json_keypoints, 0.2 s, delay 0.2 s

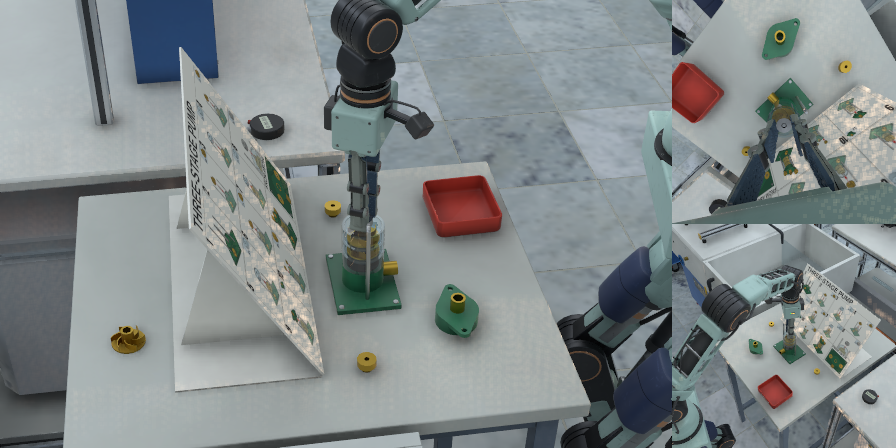R 525 203 133, 0 0 -100, 26 97 0, 24. Base. Camera 462 1404 1059, 7 -78 -62, -100 -8 0
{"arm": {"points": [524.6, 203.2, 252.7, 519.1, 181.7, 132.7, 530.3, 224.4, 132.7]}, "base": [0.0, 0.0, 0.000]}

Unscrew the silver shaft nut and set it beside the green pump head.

{"arm": {"points": [524.3, 204.7, 253.5, 523.5, 175.1, 133.5, 525.3, 234.1, 133.5]}}
